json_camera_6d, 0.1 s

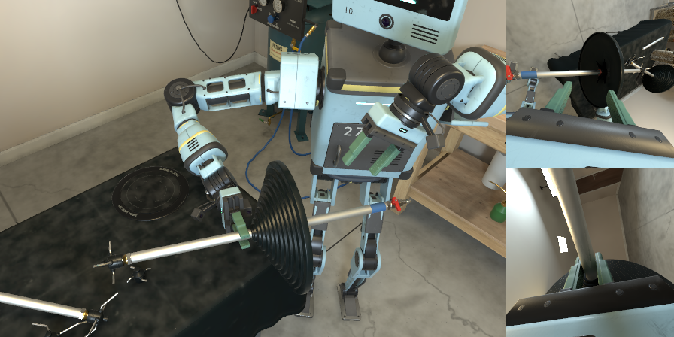R -19 159 937, 32 57 -76, 3 79 61, 22. L 221 -10 831, -49 71 50, -86 -28 -44, 64. Camera 959, 1 -74 -68
{"right": {"position": [-0.019, 0.159, 0.937], "rotation": [-0.949, 0.214, -0.234, 0.028, 0.792, 0.610], "gripper": 0.022}, "left": {"position": [0.221, -0.010, 0.831], "rotation": [0.174, 0.644, -0.745, -0.855, -0.276, -0.438], "gripper": 0.064}}

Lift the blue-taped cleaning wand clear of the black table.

{"right": {"position": [0.027, 0.164, 0.925], "rotation": [-0.948, 0.199, -0.247, 0.020, 0.813, 0.582], "gripper": 0.000}, "left": {"position": [0.205, 0.000, 0.831], "rotation": [0.210, 0.638, -0.741, -0.832, -0.281, -0.478], "gripper": 0.061}}
